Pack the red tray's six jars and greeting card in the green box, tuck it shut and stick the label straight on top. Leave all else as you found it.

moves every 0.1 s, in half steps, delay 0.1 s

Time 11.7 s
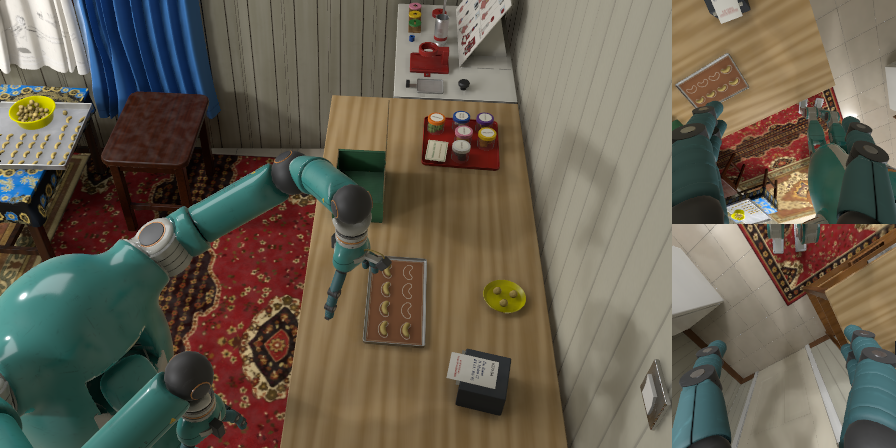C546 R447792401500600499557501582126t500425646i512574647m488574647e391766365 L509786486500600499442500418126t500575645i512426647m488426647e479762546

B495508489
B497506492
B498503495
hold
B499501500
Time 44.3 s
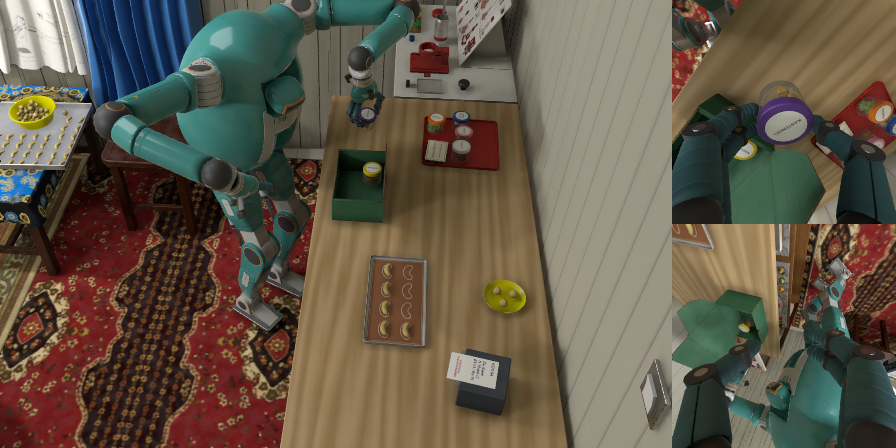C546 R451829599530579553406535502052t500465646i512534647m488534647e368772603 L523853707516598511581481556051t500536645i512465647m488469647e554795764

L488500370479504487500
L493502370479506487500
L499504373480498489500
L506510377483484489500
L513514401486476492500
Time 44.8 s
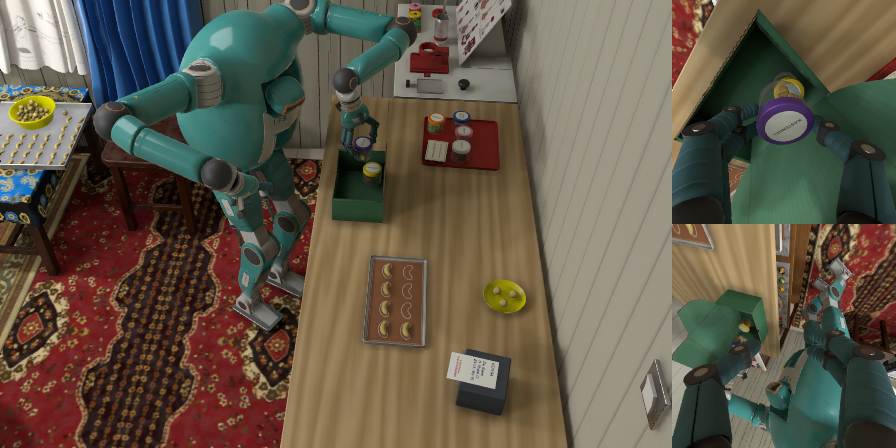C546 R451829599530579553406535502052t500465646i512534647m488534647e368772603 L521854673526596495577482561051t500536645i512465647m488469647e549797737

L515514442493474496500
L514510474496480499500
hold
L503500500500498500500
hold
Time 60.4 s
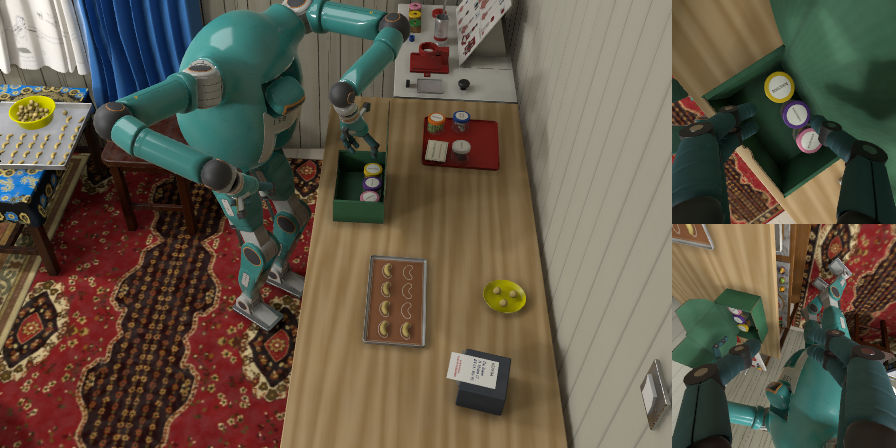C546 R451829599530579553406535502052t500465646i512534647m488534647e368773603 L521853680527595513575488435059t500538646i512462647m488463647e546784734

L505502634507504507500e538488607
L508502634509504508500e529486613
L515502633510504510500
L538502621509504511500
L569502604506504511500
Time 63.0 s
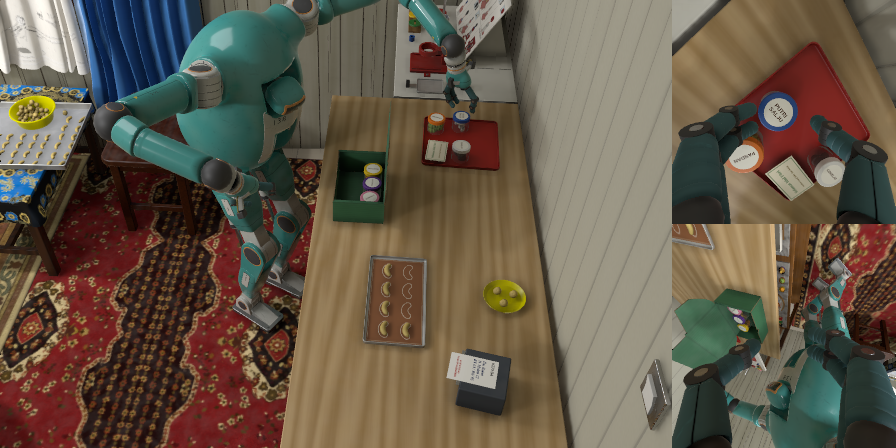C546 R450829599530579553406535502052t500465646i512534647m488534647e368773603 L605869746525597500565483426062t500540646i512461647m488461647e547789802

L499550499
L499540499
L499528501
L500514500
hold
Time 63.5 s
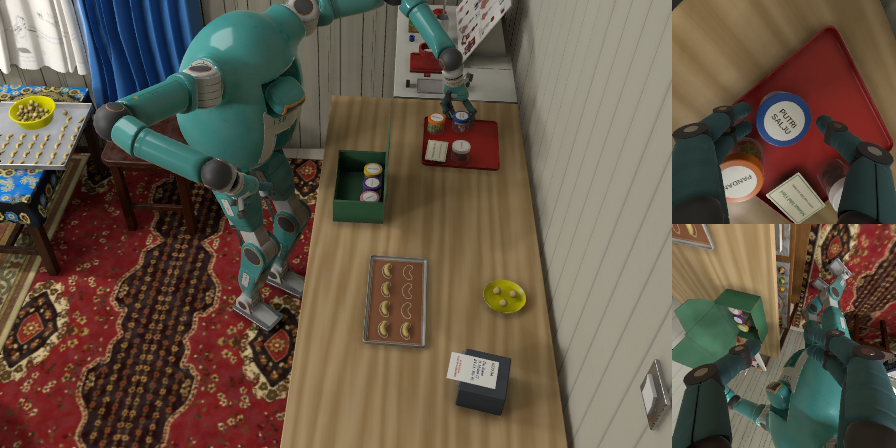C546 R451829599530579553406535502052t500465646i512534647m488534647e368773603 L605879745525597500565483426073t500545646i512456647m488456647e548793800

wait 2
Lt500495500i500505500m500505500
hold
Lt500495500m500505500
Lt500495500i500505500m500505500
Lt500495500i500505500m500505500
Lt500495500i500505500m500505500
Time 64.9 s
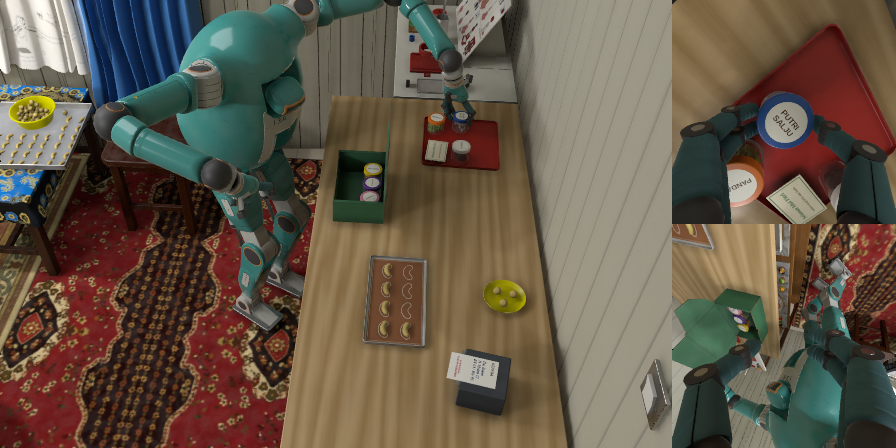C546 R451829599530579553406535502052t500465646i512534647m488534647e368773603 L605879745525597500565483426053t500536645i512465646m488466647e548793800

L500492500m500507499
L500478500i500509499m500508499
L500456500
L500434500e492466511
L499418499e490458510
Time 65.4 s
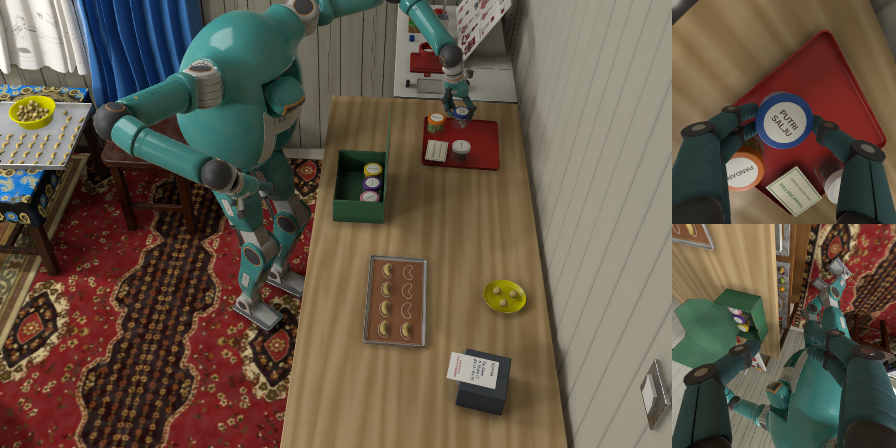C546 R451829599530579553406535502052t500465646i512534647m488534647e368773603 L605871745525597500565483426052t500535645i512465646m488466647e547789802

L491412497
L472422495500506503500
L442442488503516508500
L414464482504524513500
L390484478503528514500
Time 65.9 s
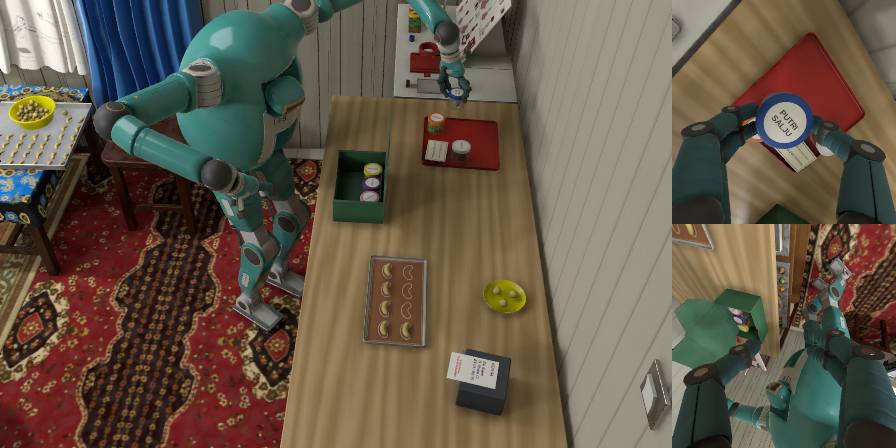C546 R451829599530579553406535502052t500465646i512534647m488534647e368772603 L593853743520598499558487419052t500535645i512465646m488466647e543781807

L378496475502530516500
L375500475503532517500
L375500475504532516500
L377500474504532516500
L375500475503532517500
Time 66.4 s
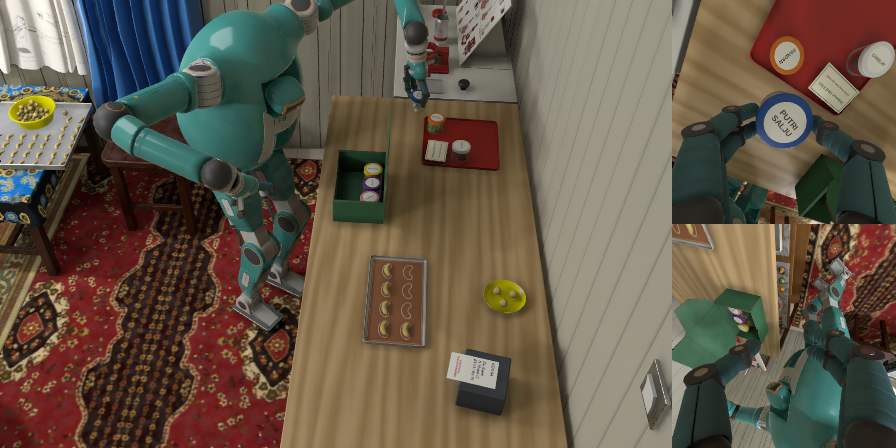C546 R451829599530579553406535502052t500465646i512534647m488534647e368772603 L559853737507600499533496406052t500535645i512465646m488466647e541779810

L375500475503532517500e510494482
L377500471504532516500e520498466
L380500463504534516500e529504447
L389498447506534511500e540508419
L400500427506530503500e547512378
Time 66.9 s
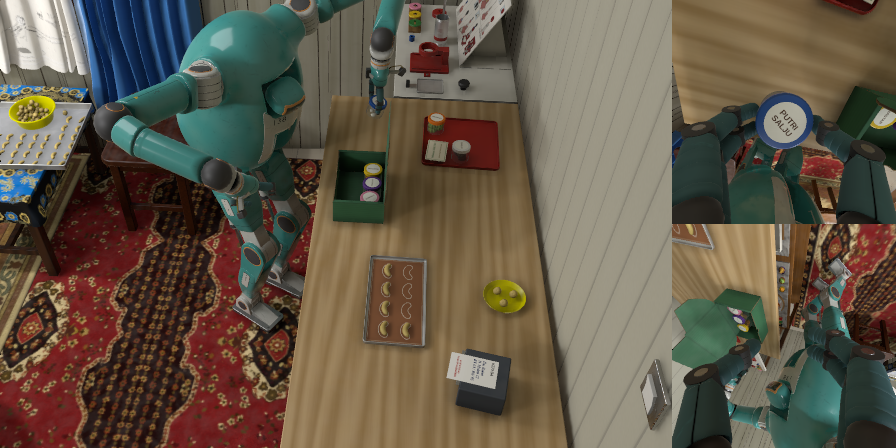C546 R451829599530579553406535502052t500465646i512534647m488534647e368773603 L527853728495600503503503400052t500535645i512465646m488466647e547779798

L419500406503530497500e543514354
L445500390494532494500e526512357
L467500380489532494500e512512374
L482500376484532493500e502512390
L489500374482532493500e495512402
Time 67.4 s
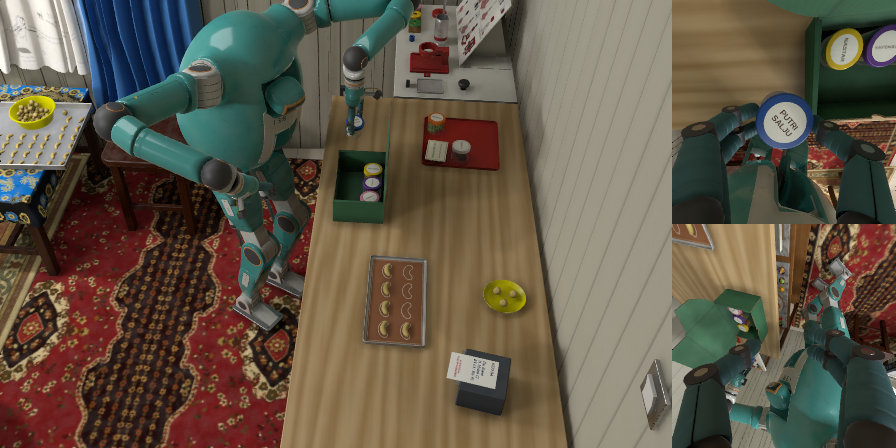C546 R451829599530579553406535502052t500465646i512534647m488534647e368773603 L513853699501600499474499403052t500535645i512465646m488466647e553783762

L492500374480532494500e489514411
L493500373480532494500e484514417
L493500373482532493500e480514418
L493500376482530493500e477514424
L495506383482528493500e475518431
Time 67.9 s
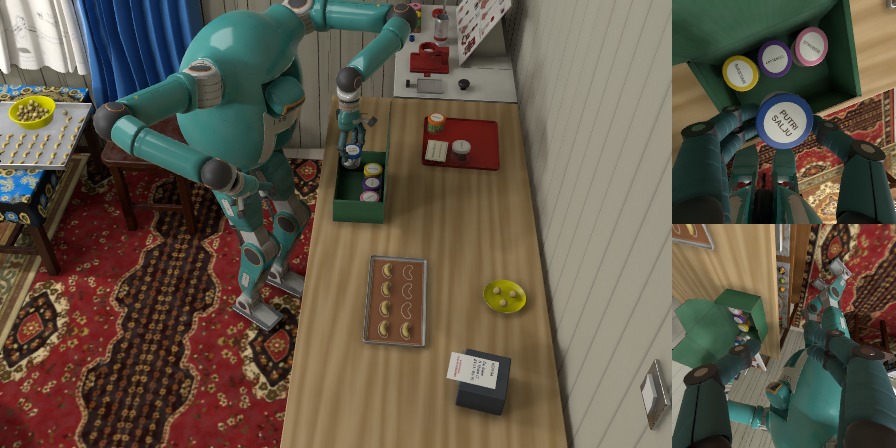C546 R451829599530579553406535502052t500465646i512534647m488534647e368773603 L510853665503598482447487416052t500535645i512465646m488466647e549786738

L496510401486522494500e476516442
L498514431
L500512460
L501508484497500500500
hold
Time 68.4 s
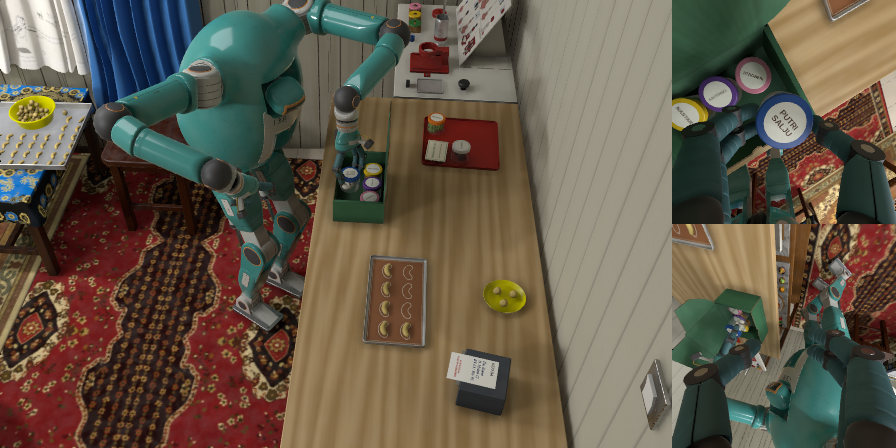C546 R451829599530579553406535502052t500465646i512534647m488534647e368773603 L509856648503597476439483423052t500535645i512465646m488466647e544790727

hold
hold
hold
L499516504
L497534509
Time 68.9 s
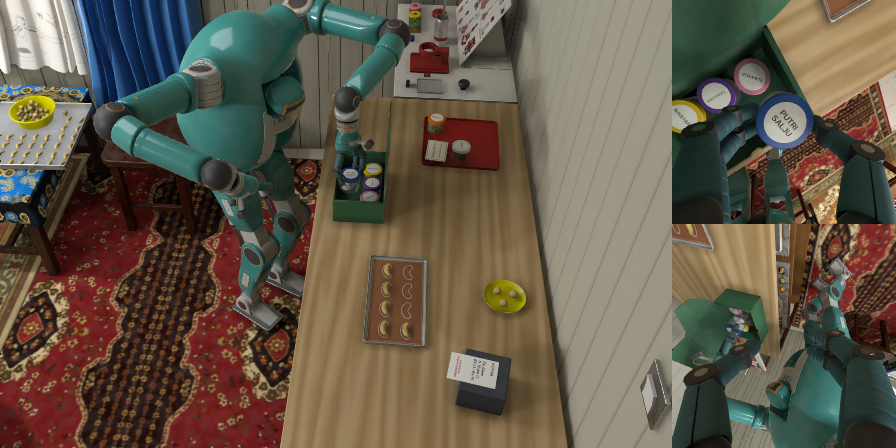C546 R451829599530579553406535502052t500465646i512534647m488534647e368773603 L510856648504597475439482423052t500535645i512465646m488466647e544790728

L496556510
L494568509
L497570506
L499562499
L499552496
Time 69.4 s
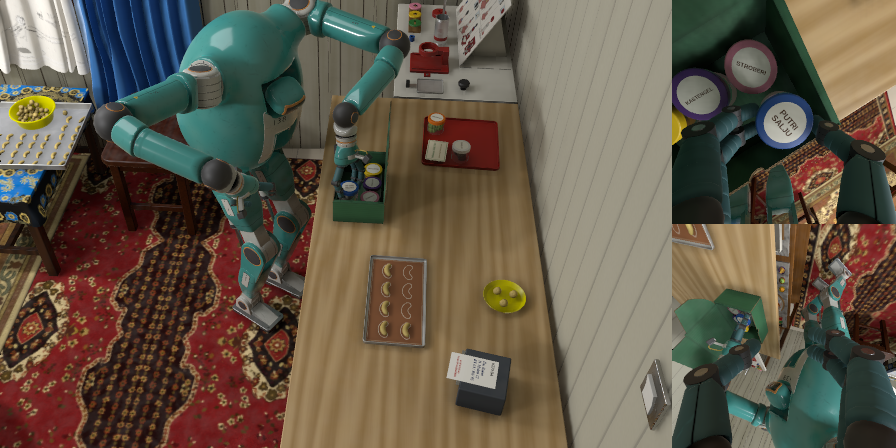C546 R451829599530579553406535502052t500465646i512534647m488534647e368773603 L509873650503597475439483423052t500535645i512465646m488466647e544800728

L500540494
L500526494
L500514497
L500506500
hold
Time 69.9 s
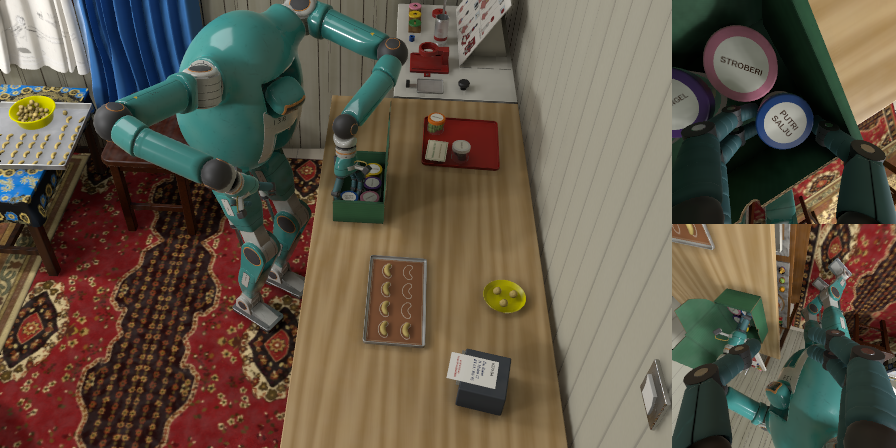C546 R450829599530579553406535502052t500465646i512534647m488534647e368773603 L509880649504597475439482423052t500535645i512465646m488466647e543804727

hold
L500500500
hold
hold
hold
L500500500
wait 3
Lt500493499i500506499m500506499
Lt500498500i500502500m500502500
Lt500501500i500499500m500499500
Lt500502500i500498500m500497500
Lt500502500i500497500m500497500
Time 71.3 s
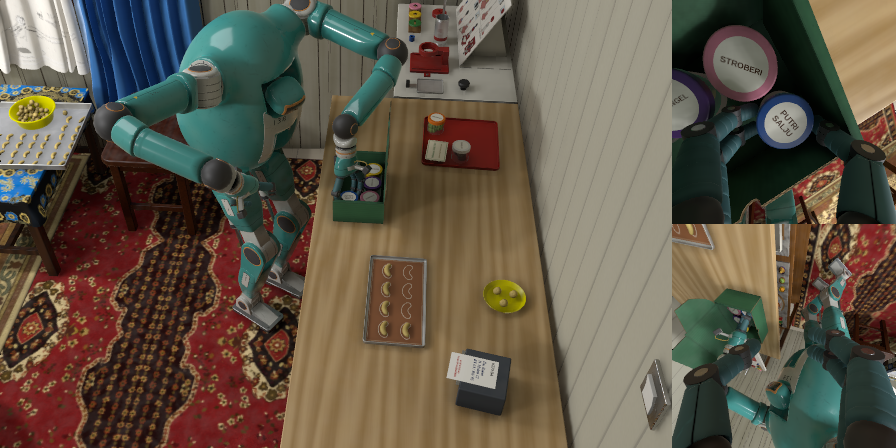C546 R451829599530579553406535502052t500465646i512534647m488534647e368773603 L509879649503597475439483423055t500536645i512464646m488465647e543804727

hold
L500496500
L500482500t500502500i500499500
L499460501i500501500
L494428506i500501500m500499500
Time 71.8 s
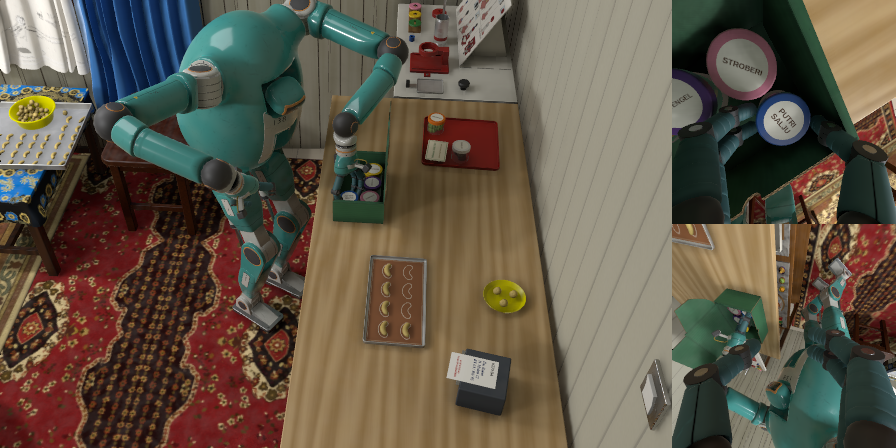C546 R451829599530579553406535502052t500465646i512534647m488534647e368773603 L509875649503597475439482423059t500538645i512462646m488463647e543802727

L489404517i500501500
L483398545501500501500i500500501
L482414575504500504500i500499500
L491450603510500510500
L500480623517500517500
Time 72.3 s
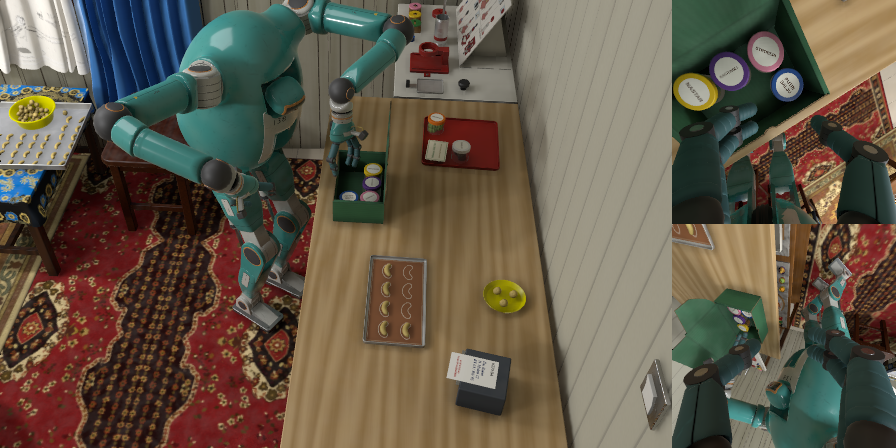C546 R450829599530579553406535502052t500465646i512534647m488534647e368773603 L505854661502597477439482423059t500539645i512462647m488463647e547790734

L505498631519500518500
L507500633517500517500e525494609
L507502633517500517500e516492614
L507502633519500518500e508494617
L508502631519500518500e498494622
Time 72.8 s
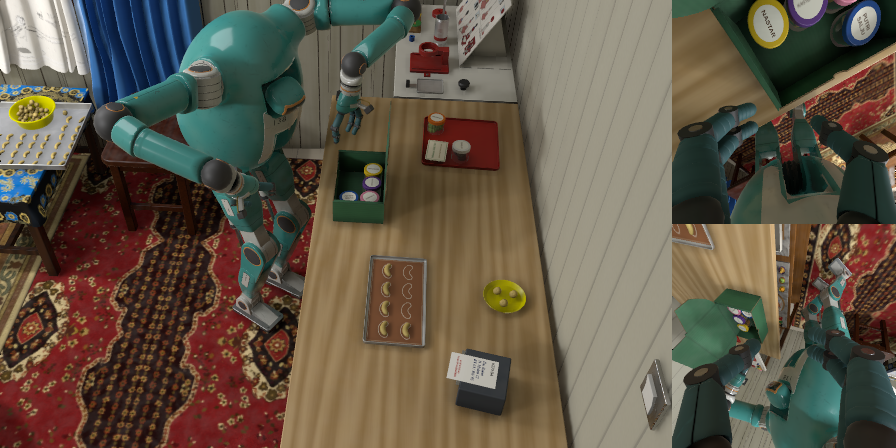C546 R451829599531579553406535502052t500465646i512534647m488534647e368773603 L507853700486599493442486420060t500539645i512462647m488463647e554787768

L515502630516500518500e485492632
L535502624509500517500e467486650
L556502617499500516500e446480663
L580502604492498514500e430476650
L597502587489498509500e429474621
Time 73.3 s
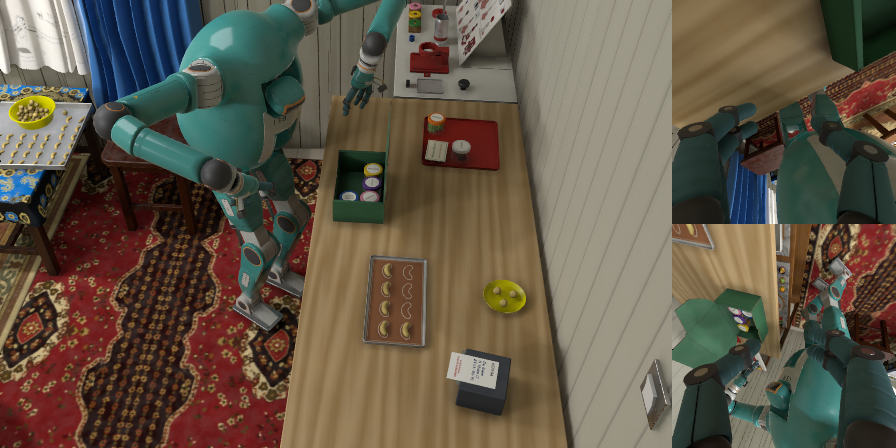C546 R451829599530579553406535502052t500465646i512534647m488534647e368773603 L518853732471596496445480419060t500539645i512462647m488463647e543782807

L615500560487500493500
L623500537490502479500
L627502522493502473500
L629506512493502473500i500501500
L627518510496500479500
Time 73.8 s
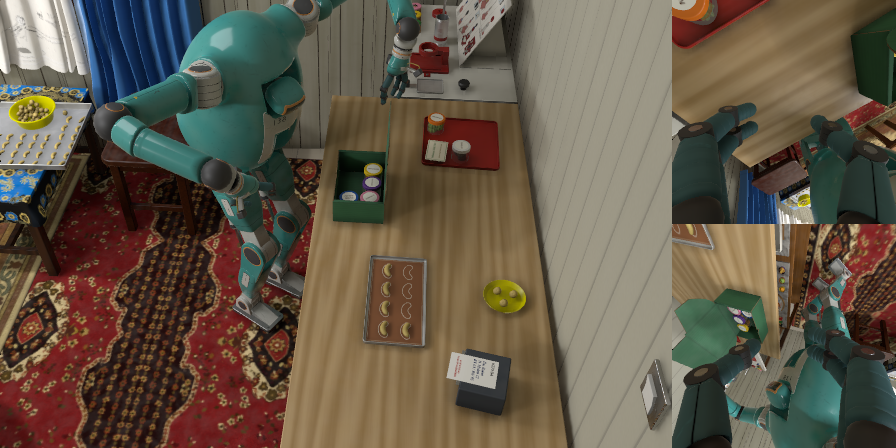C546 R451829599530579553406535502052t500465646i512534647m488534647e368773603 L551854741485598486441480422060t500539645i512462647m488463647e535779818

L626532509497500486500
L620546509500500494500
L610552508503502500500e539532452
L582546505e532526456
L552528501e520522472
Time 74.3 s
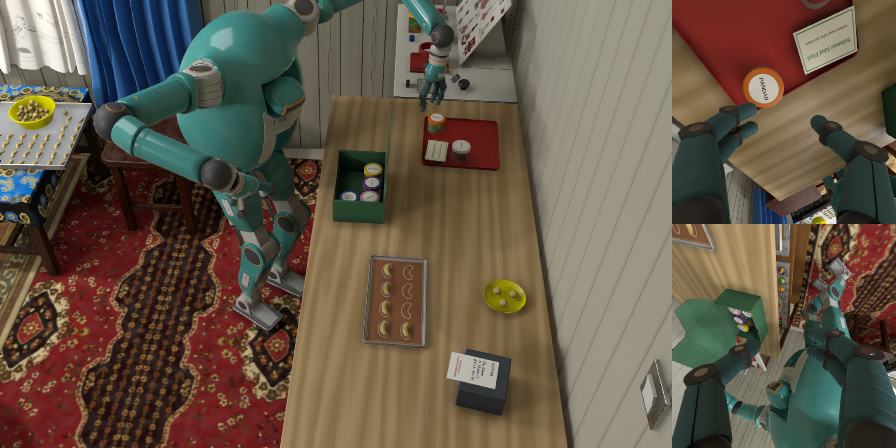C546 R451829599530579553406535502052t500465646i512534647m488534647e368773603 L581864743490598486440482422059t500539645i512462647m488463647e543787809

L524514501
hold
hold
hold
L499504499t500501500i500499500m500499500
L499520501t500507500i500493500m500493500
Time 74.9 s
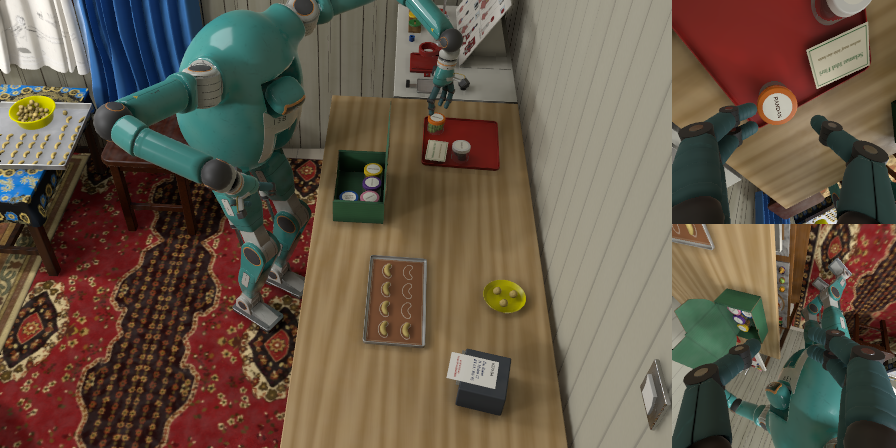C546 R451829599530579553406535502052t500465646i512534647m488534647e368773603 L584866743490599486440483422059t500539645i512462647m488463647e544789808

L500538503
L500550503
L500552503
L501542501
L500528500
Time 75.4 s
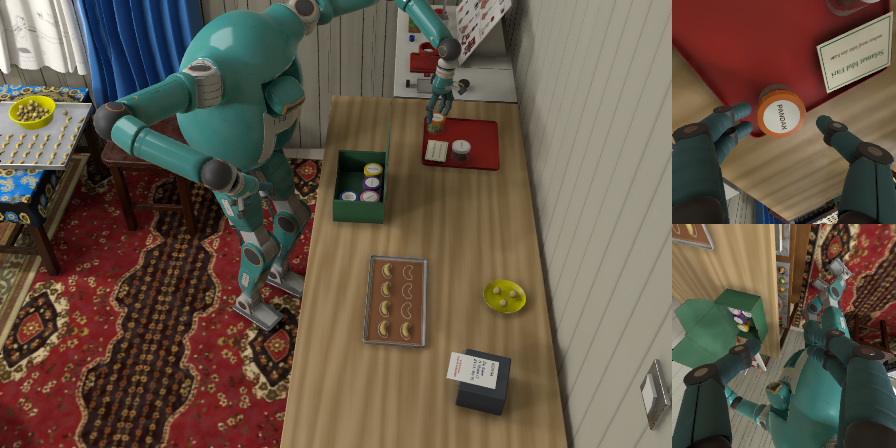C546 R451829599530579553406535502052t500465646i512534647m488534647e368773603 L584877744490598486440483422072t500545645i512456647m488456647e545794807

L499512499
L499504501
hold
L500500500
Lt500495500i500504500m500504500
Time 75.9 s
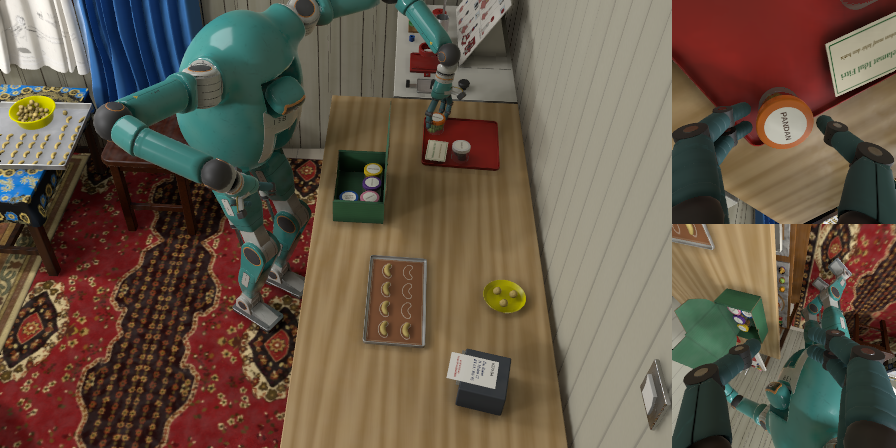C546 R451829599530579553406535502052t500465646i512534647m488534647e368773603 L584880744490598486440483422072t500545645i512456647m488456647e545794806

Li500505500m500505500
Lt500495500i500505500
Lt500495500i500505500m500505500
Lt500495500i500505500m500505500
Lt500495500i500505500m500505500
Lt500495500i500505500m500505500
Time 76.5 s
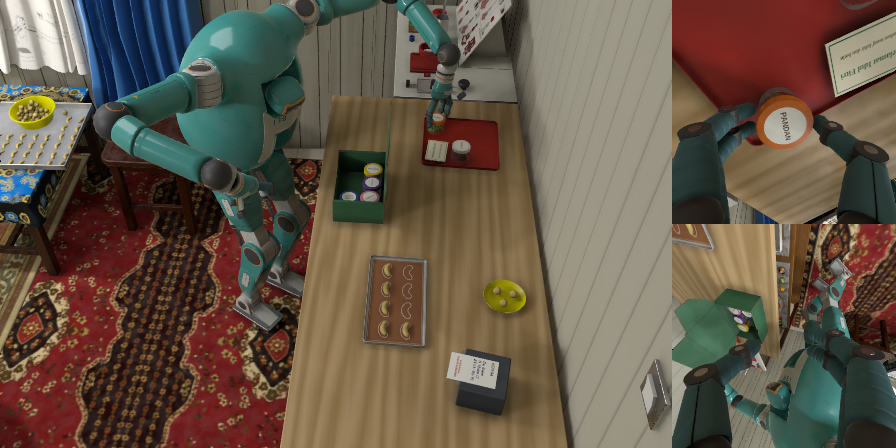C546 R451829599530579553406535502052t500465646i512534647m488534647e368773603 L584879744490598486440483422058t500538645i512463647m488463647e545795806

Lt500495500i500505500m500505500
Lt500501500i500499500m500505500
Lt500498500i500501500m500501500
Lt500494499i500504499m500503499
Lt500489498i500508499m500506499
L500498500t500488498i500508499m500507499
L500486500i500509499m500508499
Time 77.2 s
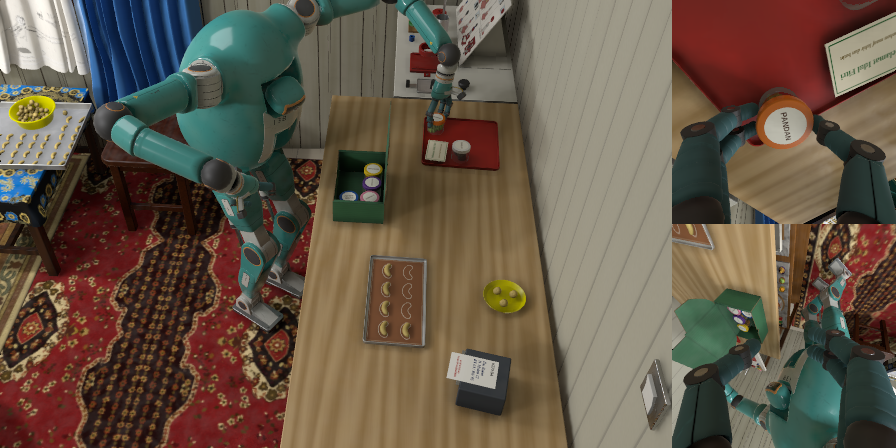C546 R451829599530579553406535502052t500465646i512534647m488534647e368773603 L584879744490598486440483422053t500535645i512465646m488466647e545795806

L500470500
L500444500
L500424500
L496414499
L486416497501500501500
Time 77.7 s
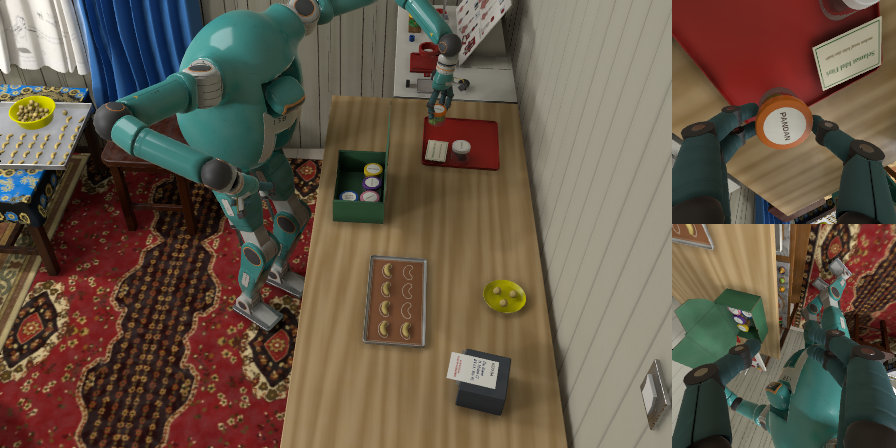C546 R451829599530579553406535502052t500465646i512534647m488534647e368773603 L584866744491599486440483422052t500535645i512465647m488466647e543788809

L455430495503498506500
L421448492504498510500
L394474491506500514500
L380492488504500516500e483482520
L374500488504500516500e486484514
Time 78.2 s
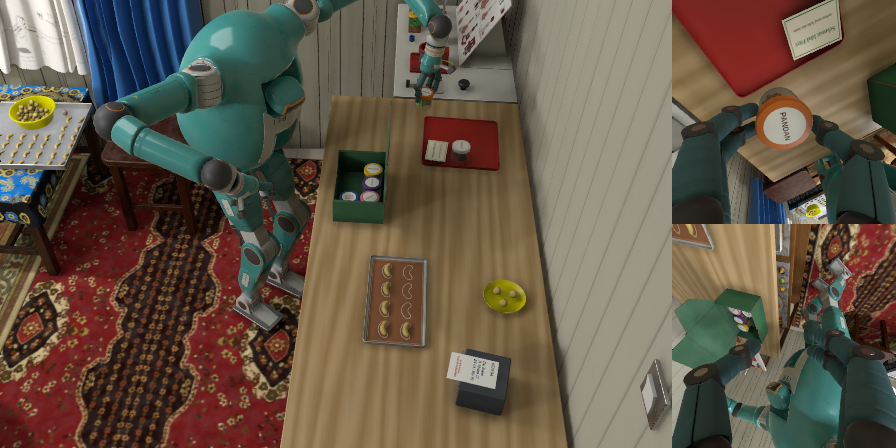C546 R451829599530579553406535502052t500465646i512534647m488534647e368773603 L565853743483598489442481421052t500535645i512465647m488466647e539781814

L373500487504500516500e489486511
L374498485504500516500
L374502483506500517500
L380500466509500514500
L386500444513500510500
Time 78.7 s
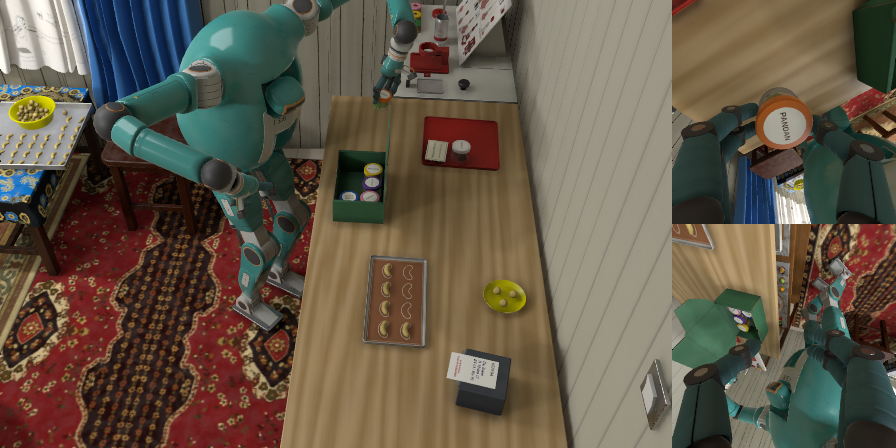C546 R451829599530579553406535502052t500465646i512534647m488534647e368773603 L531853739471595494444478420052t500535645i512465647m488466647e539781813

L400500422517502506500
L416500406516502501500e567528355
L440500390507500496500e551518348
L461498380497498489500
L478498374489498486500
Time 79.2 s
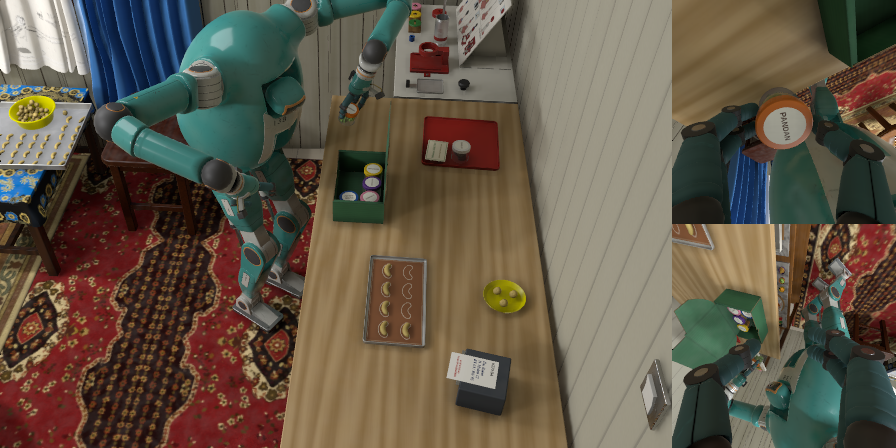C546 R451829599530579553406535502052t500465646i512534647m488534647e368773603 L509853719470595505444486419052t500535645i512465647m488466647e552786785

L489500374484500485500
L495500374482500485500
L496500373482500485500e488498395
L500504374484500485500e481498400
L508508384486500486500e477504412
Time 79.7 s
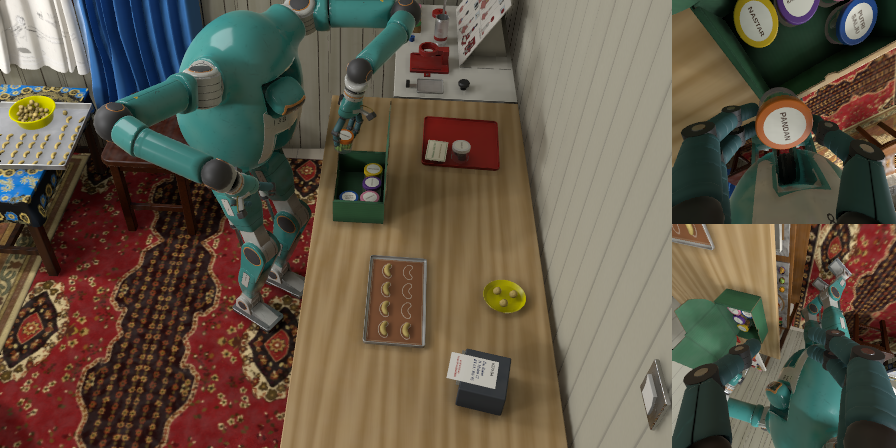C546 R451829599530579553406535502052t500465646i512534647m488534647e368773603 L506853681484598492442484420052t500535645i512465647m488466647e552788748

L515512414490500490500
L521516448
L517512477
L507504493
hold
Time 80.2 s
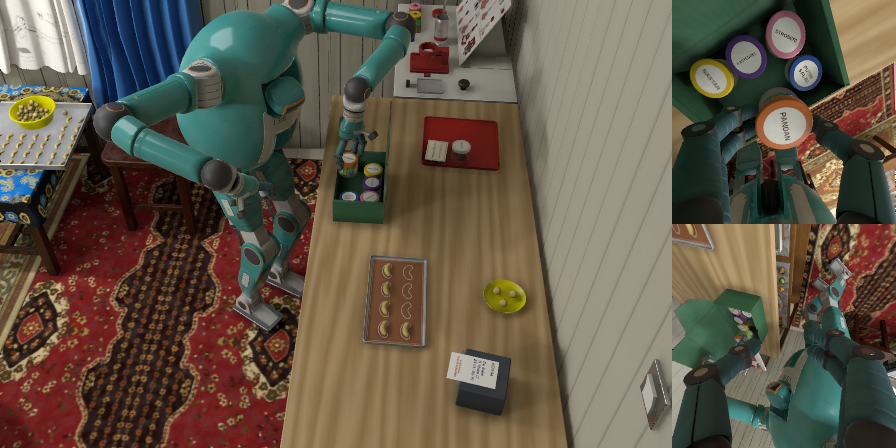C546 R451829599530579553406535502052t500465646i512534647m488534647e368773603 L509856664490599487441483421052t500535645i512465647m488466647e549790739

hold
hold
hold
L501516501
L500536503497498500500
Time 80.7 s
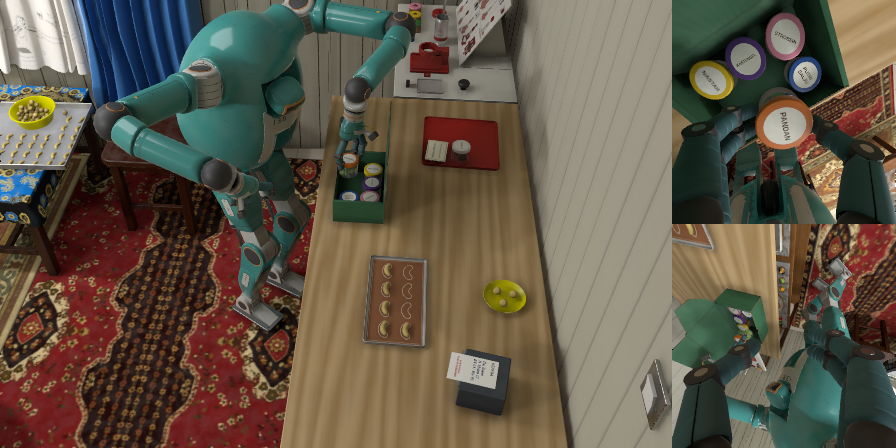C546 R451829599530579553406535502052t500465646i512534647m488534647e368773603 L509857664490599487441483421052t500535645i512465647m488466647e549791739

L500558503
L499568501
L499570501
L500562500
L500552500
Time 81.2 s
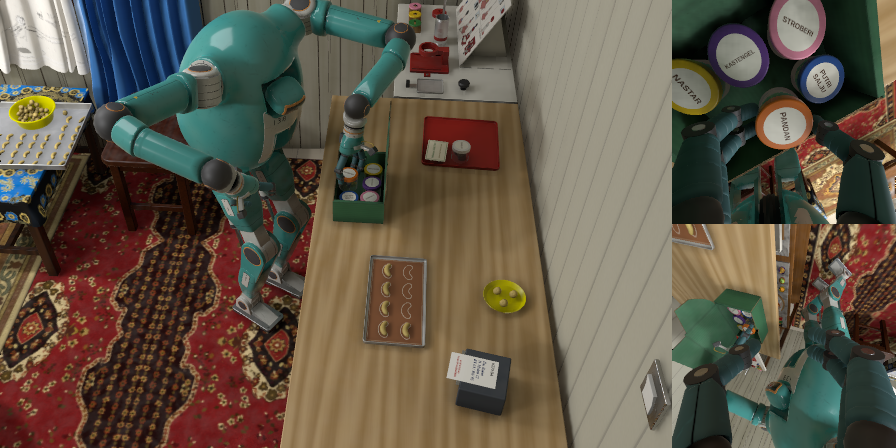C546 R451829599530579553406535502052t500465646i512534647m488534647e368773603 L509874665490598485442482421052t500535645i512465647m488466647e549801738

L499540499
L499526499
L499514499
L500506500
hold
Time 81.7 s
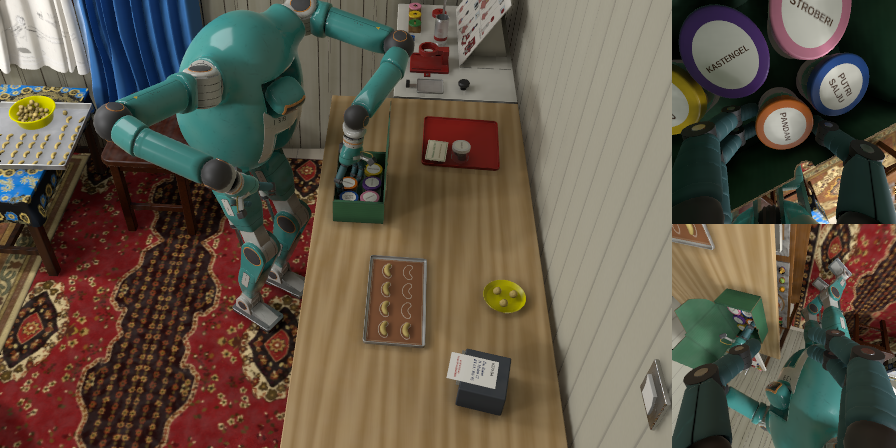C546 R450829599530579553406535502052t500465646i512534647m488534647e368773603 L509880664490598485442482421052t500535645i512465647m488466647e548805738

hold
L500500500
hold
hold
hold
L500500500
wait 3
Lt500493499i500506499m500506499
Lt500498500i500502500m500502500
Lt500501500i500499500m500499500
Lt500502500i500498500m500497500
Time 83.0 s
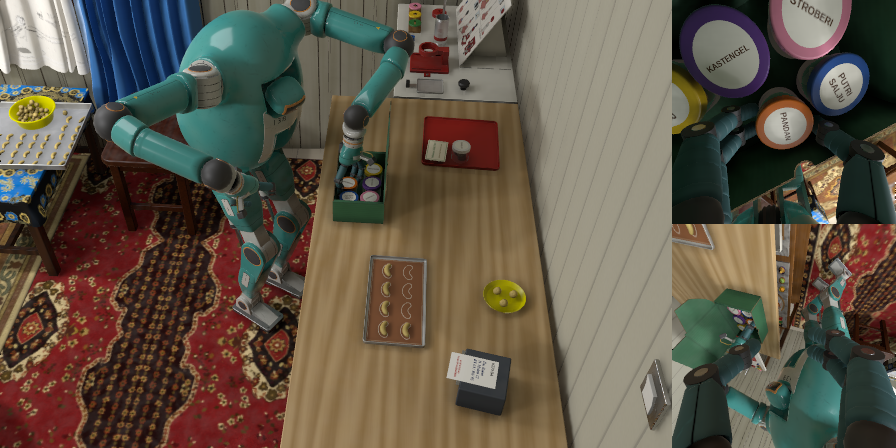C546 R451829599530579553406535502052t500465646i512534647m488534647e368773603 L509880664490598485442482421055t500537646i512464647m488465647e548805738

Lt500502500i500497500m500497500
hold
L500496500
L500482500t500501500i500501500
L499460501i500501500
L496426507
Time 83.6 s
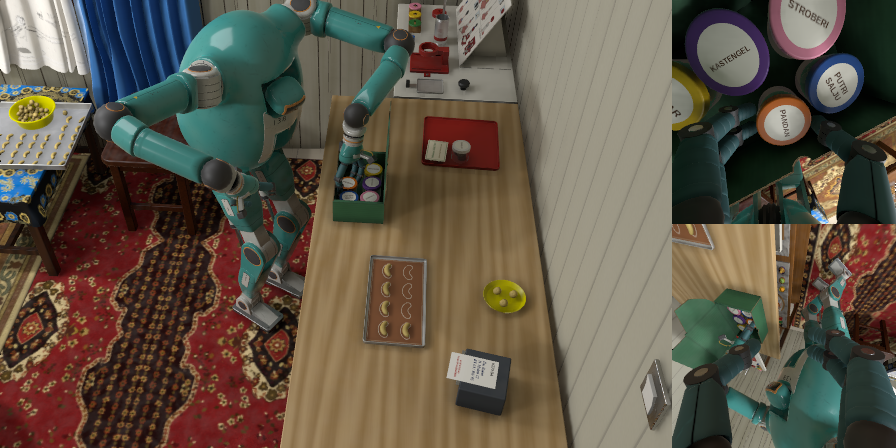C546 R451829599530579553406535502052t500465646i512534647m488534647e368773603 L509876664490598485442482421058t500538646i512462647m488463647e549802738

L490402518
L485398544501502501500
L484414574506504506500
L491448603510512510500
L499480623516518515500
